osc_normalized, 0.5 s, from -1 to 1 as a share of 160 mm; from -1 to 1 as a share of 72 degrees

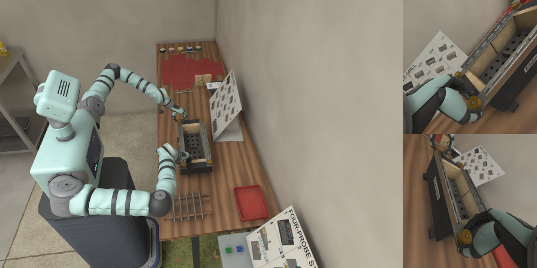R 445 69 992, 0 -1 -100, 84 55 -1, 30, tips 12 18 104, 20 61 105, 6 61 105. L 446 407 993, -2 0 -100, -100 9 2, 29, tips 14 -19 104, 20 -60 105, 5 -61 105. Base. Camera 428 -725 2026, 9 69 -72, 99 -13 0

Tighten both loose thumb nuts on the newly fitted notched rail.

[-0.003, 0.003, 0.002, 0.005, -0.003, 0.155, 0.25, 0.000, 0.000, 0.000, 0.000, 0.000, 0.000, 0.000, 0.000, 0.000, 0.003, -0.001, 0.002, -0.002, -0.008, 0.192, 0.25, -0.003, 0.003, 0.006, 0.000, 0.000, 0.000, 0.000, 0.000, 0.000, 0.000, 0.000, 0.000]
